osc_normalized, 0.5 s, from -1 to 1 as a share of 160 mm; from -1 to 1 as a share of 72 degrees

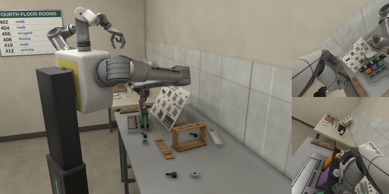R 551 164 1024, 2 2 -100, 77 64 2, 74, tips 11 5 134, 26 95 136, 7 95 135, -11 44 71. L 532 418 1406, 0 0 -100, -82 57 0, 33, tips 14 -26 134, 25 -75 136, 7 -75 135, -11 -44 71. Base. Camera -466 -1059 1550, 62 73 -30, 75 -66 -3

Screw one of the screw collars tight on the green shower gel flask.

[0.041, -0.170, 0.299, 0.000, 0.000, 0.030, -0.40, -0.001, 0.007, 0.000, 0.000, 0.000, 0.000, 0.000, 0.000, 0.000, 0.000, 0.000, 0.000, 0.001, 0.002, -0.001, 0.000, 0.000, 0.000, 0.36, 0.000, 0.000, 0.000, 0.000, 0.000, 0.000, 0.000, 0.000, 0.000, 0.000, 0.000, 0.000, 0.000, 0.000, 0.000]
